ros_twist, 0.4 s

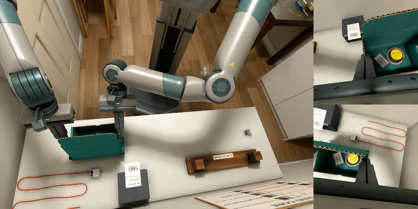R 739 -247 152, 33 15 -93, 45 -89 1, 2. L 647 -71 127, 57 23 -79, 37 -93 -1, 2. Base. Camera 780 21 782, -43 2 -90, -27 95 15

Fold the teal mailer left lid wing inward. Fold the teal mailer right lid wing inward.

right_twist: {linear: {x: -0.048, y: -0.016, z: -0.046}, angular: {x: 0.30, y: -0.59, z: -0.12}}
right_gripper: {position: 0.000}
left_twist: {linear: {x: -0.027, y: -0.019, z: -0.050}, angular: {x: 0.22, y: -0.63, z: 0.11}}
left_gripper: {position: 0.000}
cmd_vel: {linear: {x: 0.000, y: 0.000}, angular: {z: 0.000}}
